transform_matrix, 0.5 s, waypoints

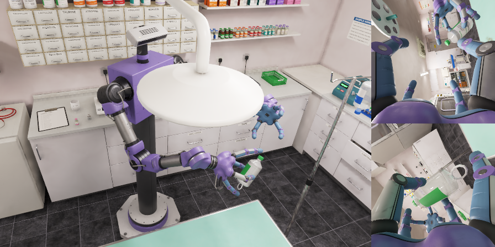R 767 -113 338, 69 62 -39, -72 66 -23, 57, tips 0 -37 178, 117 0 176, 2 40 178, -117 0 176. L 740 114 469, 34 -94 5, -48 -22 -85, 159, tips 0 90 179, 89 0 179, 0 -89 179, -89 0 179. Camera 1021 -1026 1211, -46 68 -57, 81 58 4
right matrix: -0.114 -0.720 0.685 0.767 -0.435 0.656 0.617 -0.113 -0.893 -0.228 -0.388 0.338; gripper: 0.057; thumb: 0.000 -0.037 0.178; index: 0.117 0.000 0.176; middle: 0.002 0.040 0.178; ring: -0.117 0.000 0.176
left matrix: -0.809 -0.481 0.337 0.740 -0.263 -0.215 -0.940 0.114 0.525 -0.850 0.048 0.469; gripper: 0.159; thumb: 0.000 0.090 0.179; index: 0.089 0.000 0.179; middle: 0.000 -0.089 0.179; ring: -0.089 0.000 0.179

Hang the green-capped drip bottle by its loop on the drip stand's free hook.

right matrix: 0.176 -0.704 0.688 0.777 -0.043 0.693 0.720 -0.063 -0.983 -0.156 0.092 0.431; gripper: 0.043; thumb: 0.000 -0.014 0.167; index: 0.116 0.000 0.177; middle: 0.000 0.006 0.161; ring: -0.116 0.000 0.177
left matrix: -0.826 -0.529 0.193 0.770 -0.154 -0.118 -0.981 0.079 0.542 -0.840 0.015 0.464; thumb: 0.000 0.089 0.179; index: 0.090 0.000 0.179
